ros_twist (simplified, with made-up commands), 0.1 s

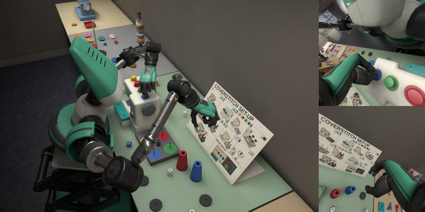R 559 -260 325, 1 0 -100, 100 0 1, 37, tips 15 21 124, 24 73 126, 7 73 125, -10 41 65, -21 39 60. L 370 79 252, 0 0 -100, 39 92 0, 0, tips 15 -40 124, 23 -49 125, 6 -50 125, -10 -41 61, -22 -40 56. Base. Camera 286 -954 1008, 11 77 -63, 99 -15 0

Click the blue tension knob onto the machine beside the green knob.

right_twist: {linear: {x: 0.000, y: 0.000, z: 0.000}, angular: {x: 0.00, y: 0.00, z: 0.00}}
right_gripper: {position: 0.037}
right_thumb: {thumb_x: 0.000, thumb_y: 0.000, thumb_z: 0.000}
right_index: {index_x: 0.000, index_y: 0.000, index_z: 0.000}
right_middle: {middle_x: 0.000, middle_y: 0.000, middle_z: 0.000}
right_ring: {ring_x: 0.000, ring_y: 0.000, ring_z: 0.000}
right_little: {little_x: 0.000, little_y: 0.000, little_z: 0.000}
left_twist: {linear: {x: -0.007, y: -0.005, z: 0.010}, angular: {x: 0.00, y: 0.00, z: 0.00}}
left_gripper: {position: 0.000}
left_thumb: {thumb_x: 0.001, thumb_y: -0.012, thumb_z: -0.011}
left_index: {index_x: 0.001, index_y: 0.001, index_z: -0.011}
left_middle: {middle_x: 0.000, middle_y: 0.000, middle_z: 0.000}
left_ring: {ring_x: 0.000, ring_y: 0.000, ring_z: -0.012}
left_little: {little_x: 0.000, little_y: 0.000, little_z: 0.000}
cmd_vel: {linear: {x: 0.000, y: 0.000}, angular: {z: 0.00}}
